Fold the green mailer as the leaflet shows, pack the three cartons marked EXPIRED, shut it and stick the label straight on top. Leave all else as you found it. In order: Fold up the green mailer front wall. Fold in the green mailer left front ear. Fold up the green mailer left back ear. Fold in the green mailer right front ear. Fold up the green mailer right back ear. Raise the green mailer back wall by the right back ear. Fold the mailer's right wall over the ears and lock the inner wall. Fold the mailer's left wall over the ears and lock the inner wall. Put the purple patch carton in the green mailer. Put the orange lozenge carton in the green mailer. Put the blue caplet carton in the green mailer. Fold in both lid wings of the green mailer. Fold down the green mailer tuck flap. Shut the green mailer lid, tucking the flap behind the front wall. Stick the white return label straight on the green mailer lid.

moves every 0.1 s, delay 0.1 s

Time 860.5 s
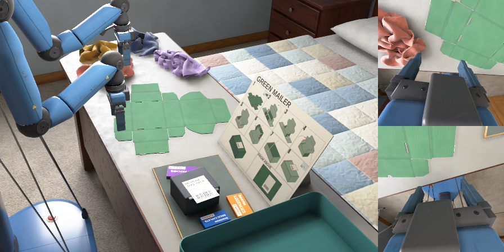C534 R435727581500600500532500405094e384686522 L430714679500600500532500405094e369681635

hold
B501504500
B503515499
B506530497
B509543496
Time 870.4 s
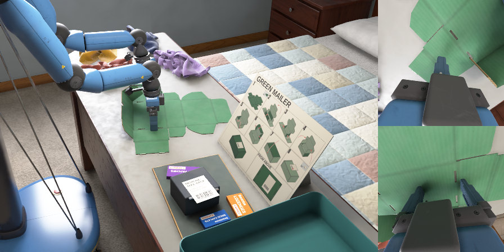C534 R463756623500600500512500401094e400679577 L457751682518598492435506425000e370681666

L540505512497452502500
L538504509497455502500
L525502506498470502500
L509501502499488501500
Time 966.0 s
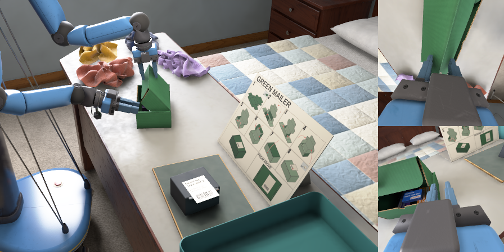C534 R451729608595531502501503400022e341686554 L458720651515599501402515491041e375679665

R502493488499499522500 L494513502501501485500
R502494488498499522500 L492515500501501483500
R501494487498498523500 L492515500502500481500
R500494484498498529500 L492518500502500478500
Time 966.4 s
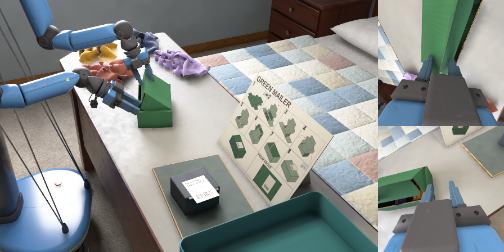C534 R452726602580560502502501400040e338685555 L455725652538593503408538493041e359685668

R498493481498498534500 L492520500502500478505
R496494480498498536500 L491515500500500496500
R494495478497498537500 L490509500498500520509
R494497477497497536500 L492506499497500531500
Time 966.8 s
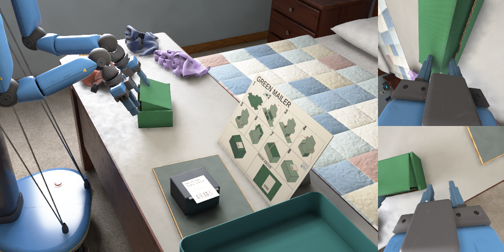C534 R450722593541591503505500400040e350687564 L451732652550586504414550493042e344687671

R494497478498498533500 L493507498498500532514
R496497485498499522500 L494508499498500528500
L494509499498500522500
L495511500499500514500
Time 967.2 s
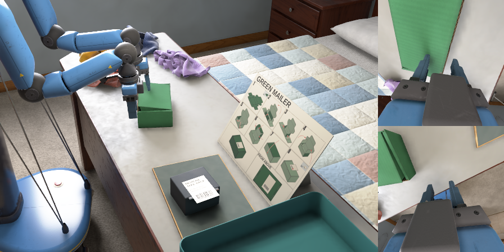C534 R448721586504600501508501400040e371685569 L449735651513599501401513492055e363684667

L497513500499500507500
R499500500 L498510500500500503500
hold
hold
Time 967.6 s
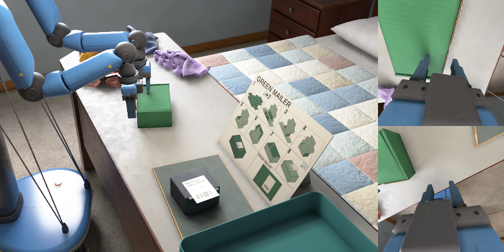C534 R448721586503600500508500400040e371685569 L448738651500600500400500492055e370681666

hold
hold
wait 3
R502500500
hold
